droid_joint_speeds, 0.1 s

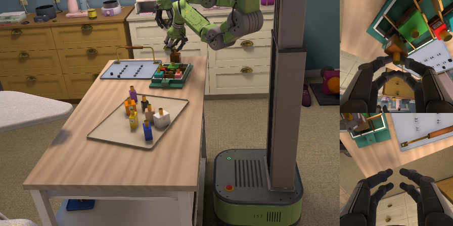R joints 27 -6 82 36 60 -148 53, 483 -402 205, 0 0 -100, 94 -34 -1, 14, tips 18 -15 146, 18 15 147, -18 15 146, -18 -15 146. L joints -51 -4 49 65 31 -100 -60, 425 -227 130, 28 -35 -89, 79 62 0, 11, tips 18 13 146, 18 -13 146, -18 -5 143, -18 6 143. Torso joints 730. Base. Camera 136 1559 768, 17 -85 -49, -99 -14 -9

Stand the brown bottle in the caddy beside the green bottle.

[0.00, 0.00, 0.00, 0.00, 0.00, 0.00, 0.00, 0.89, 0.000, 0.000, 0.000, 0.000, 0.000, 0.000, 0.000, 0.000, 0.000, 0.000, 0.000, 0.000, -0.02, 0.03, -0.05, -0.06, -0.07, 0.05, 0.13, 1.00, 0.000, 0.000, 0.000, 0.000, 0.000, 0.000, 0.000, 0.000, 0.000, 0.000, 0.000, 0.000, 0.000, 0.000, 0.000, 0.00]
